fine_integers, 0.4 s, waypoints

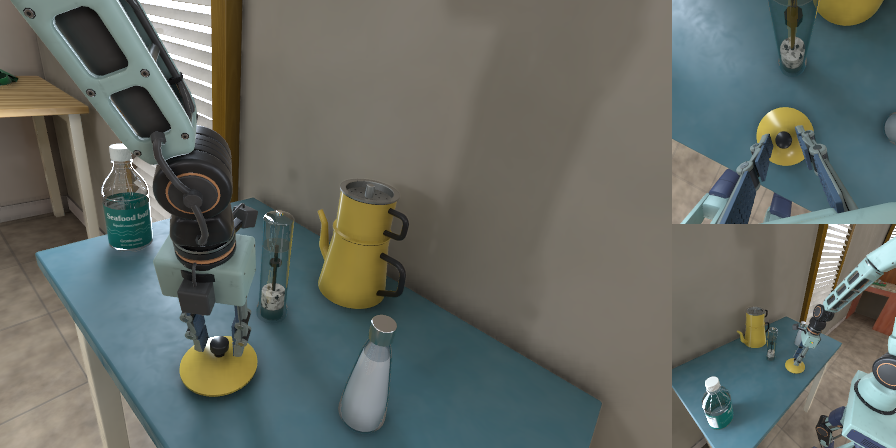R 378 -75 61, 21 12 -97, 49 -87 0, 41. Base. Camera 97 -380 468, 79 42 -45, 53 -84 14
37796,-7461,6139,-29599,-7751,-3620,4140,0,0,0

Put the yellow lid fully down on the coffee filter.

37784,-7469,5985,-29618,-7732,-3647,139,-3,1,0
